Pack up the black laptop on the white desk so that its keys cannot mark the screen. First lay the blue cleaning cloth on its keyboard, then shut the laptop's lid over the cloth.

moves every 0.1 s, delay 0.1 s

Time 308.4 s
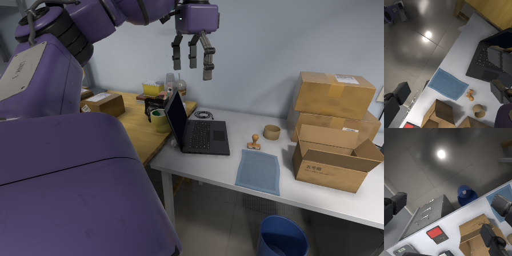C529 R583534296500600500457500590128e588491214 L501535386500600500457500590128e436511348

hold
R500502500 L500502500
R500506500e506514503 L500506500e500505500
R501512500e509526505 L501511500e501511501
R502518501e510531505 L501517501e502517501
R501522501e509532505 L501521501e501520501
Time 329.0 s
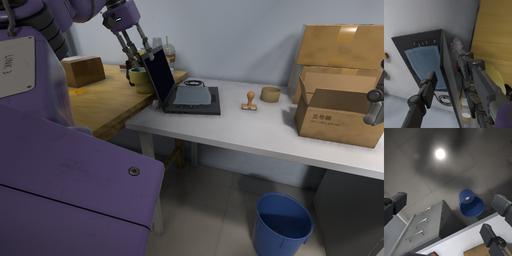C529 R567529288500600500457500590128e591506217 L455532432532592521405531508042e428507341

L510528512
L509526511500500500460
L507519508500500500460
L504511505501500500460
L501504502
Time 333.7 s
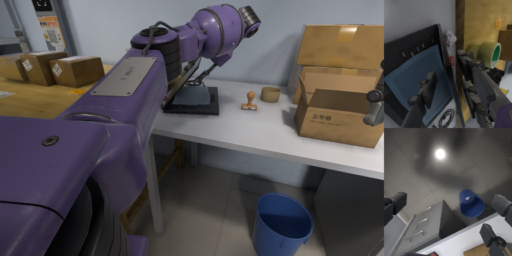C529 R567529288500600500457500590128e591506217 L501546433436571530428431506042e482518356

L525495496499501492500
L522507498499500488500
L521516498499500485500
R501501501 L522521499499500483500
L519524499498500481500
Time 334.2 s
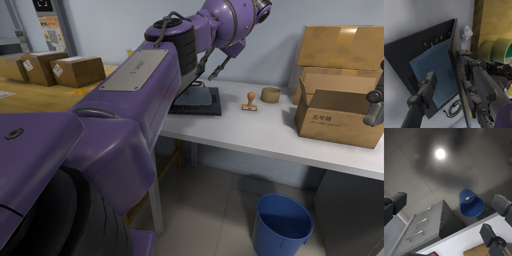C529 R567529288500600500457500590128e592506217 L513544431449581528417445507043e488515355

L517527499498500481500
L515529499499500483500
L513530500499500486500
L510530500499499488500
L507529500500499489500
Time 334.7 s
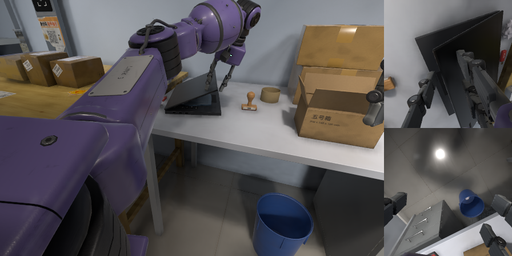C529 R567529288500600500457500590128e592506217 L522556430475593526405472509043e479518357

L504526500500500492500
L503521500
L502517500500500498500
L501515500
L500514500
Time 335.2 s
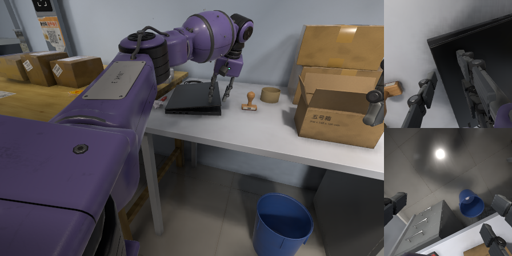C529 R567529288500600500457500590128e592506217 L525567430484596525402482509042e474521357

L500513500
L500512500
L500512500
L501511500
hold
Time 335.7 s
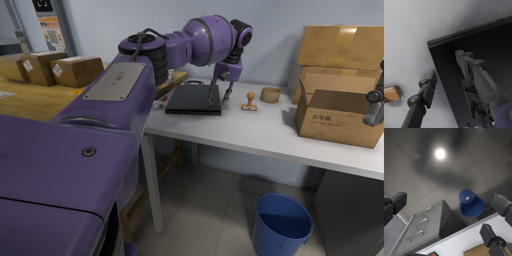C529 R567529288500600500457500590128e592506218 L525570430484595525402482509042e473522358

hold
L502504499
L502497498
L500483496
L498467494501499499516
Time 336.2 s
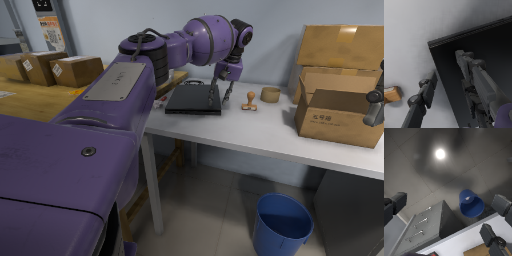C529 R567529288500600500457500590128e591506217 L525570430484596525402481509042e473521357

L496457488e495487497
L496454482500500500540
L495455476500500500540
L494460473500500500540
L495469478500500500540
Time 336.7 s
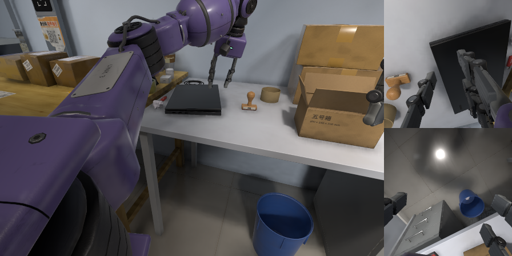C529 R567529288500600500457500590128e591506217 L523547421485596526402483509051e470516356

L496478484499500500540
L498483487499500501540e498491497
L498485488e498488497
L498487490e497490497
L499493494e497491497
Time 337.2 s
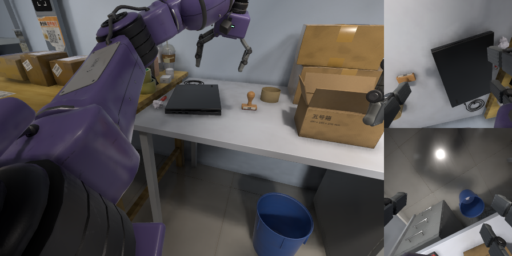C529 R567529288500600500457500590128e591506217 L521534412485595526402482509128e466512355

Le499496499
hold
hold
hold
hold
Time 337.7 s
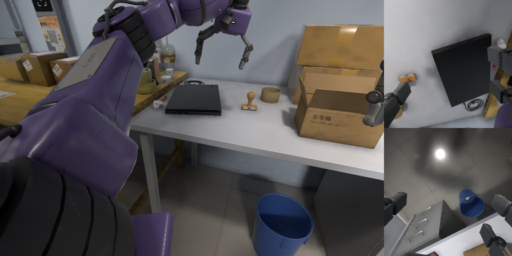C529 R567529288500600500457500590128e592506217 L521533410485596525402482509128e466510354

hold
hold
hold
hold
hold
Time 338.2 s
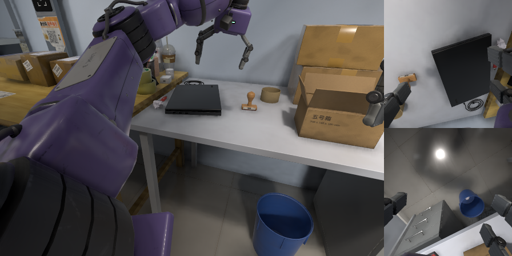C529 R567529288500600500457500590128e592506217 L521533411485596525402482509128e466510354

hold
hold
hold
hold
hold
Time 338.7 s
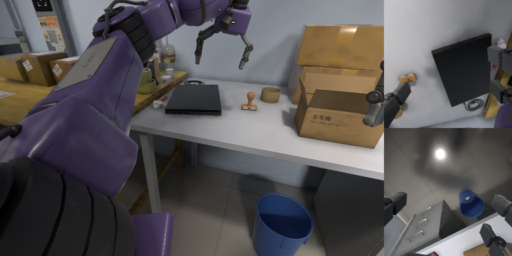C529 R567529288500600500457500590128e592506217 L521533411485596525402482509128e466510354

done
